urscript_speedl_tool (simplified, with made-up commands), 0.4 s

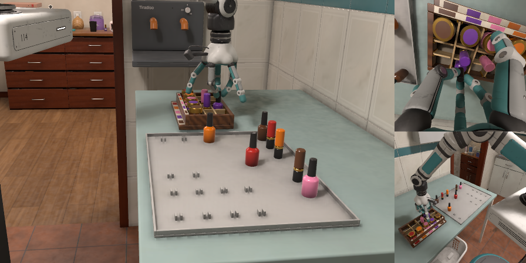R 74 303 1235, 2 100 1, 53 -2 85, 10, tips 0 -13 146, 89 -29 145, 8 11 146, -7 10 147, -95 -31 143. Base. Camera 394, 1 33 94, 100 -3 0

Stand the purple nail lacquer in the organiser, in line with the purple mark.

speedl(in_tool([0.000, -0.001, 0.009, 0.01, 0.02, 0.00]), a=5)
rq_move(255)
set_thumb([0.000, 0.000, 0.000])
set_index([0.000, 0.000, 0.000])
set_middle([0.000, 0.000, 0.000])
set_ring([0.000, 0.000, 0.000])
set_little([0.000, 0.000, 0.000])
set_base([0.000, 0.000, 0.000])
